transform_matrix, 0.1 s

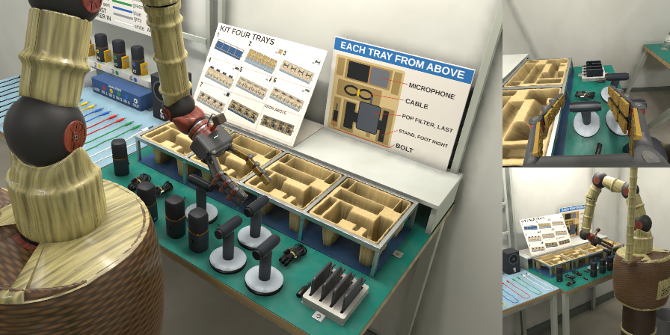R 457 -123 155, 1 -87 -50, -100 -1 0, 92. Base. Camera -349 -710 825, 69 50 -52, 61 -79 4
matrix: 0.000 -1.000 0.006 0.457 -0.501 -0.005 -0.865 -0.123 0.865 -0.003 -0.501 0.155; gripper: 0.092
base: 0.000 0.000 0.000

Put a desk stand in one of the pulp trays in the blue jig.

matrix: -0.001 -1.000 0.006 0.460 -0.502 -0.005 -0.865 -0.124 0.865 -0.004 -0.502 0.131
